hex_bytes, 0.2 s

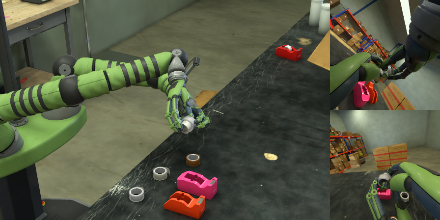R 71 812 1393, 46 71 -53, -62 -17 -77, 51, tips 23 54 145, 23 120 141, 6 121 144. L 16 822 1391, -54 -5 -84, -80 34 49, 38, tips 26 -64 142, 23 -119 140, 5 -115 143. Camera 986, -1 48 88, 100 3 0

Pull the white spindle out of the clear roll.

8017CC7F580080080086A8007EA800800800800800800800800800800800800800CEC800800800800800800800800800
